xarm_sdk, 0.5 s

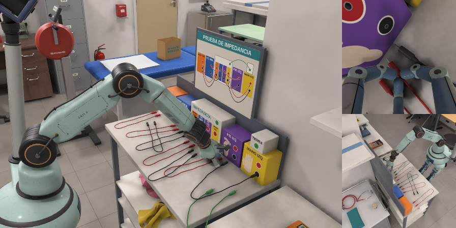R 666 -115 866, 56 7 -82, -81 -12 -57, 8, tips 0 -13 132, 10 5 133, -10 5 132. Camera -59 -963 1677, 44 77 -47, 87 -49 1
arm.set_servo_cartesian([666.2, -115.3, 866.1, -145.4, -0.5, -82.1])
arm.set_gripper_position(48)
arm.move_thumb(0.0, -12.8, 131.7)
arm.move_index(10.4, 5.4, 132.8)
arm.move_middle(-10.4, 4.8, 132.4)

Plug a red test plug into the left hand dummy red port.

arm.set_servo_cartesian([666.9, -115.1, 862.2, -145.5, -0.6, -82.1])
arm.set_gripper_position(0)
arm.move_thumb(0.0, -11.4, 131.0)
arm.move_index(5.1, 2.9, 129.6)
arm.move_middle(-5.1, 3.5, 129.9)
